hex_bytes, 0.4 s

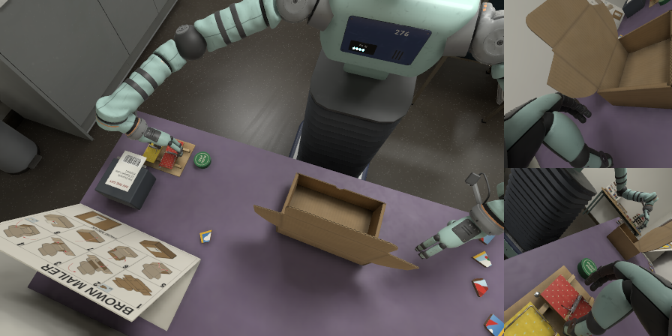R -303 802 427, 0 100 0, 96 0 -29, 59, tips 13 4 105, 18 75 105, 4 75 105. L 378 721 122, -7 100 -5, 84 8 54, 59, tips 12 -3 104, 18 -75 105, 4 -75 105. Base. Camera 850, -5 91 41, 100 6 0

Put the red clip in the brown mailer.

80680382780080181D4518008008008008008008008008007FD80B7FF800800800453800800800800800800800800800800800800
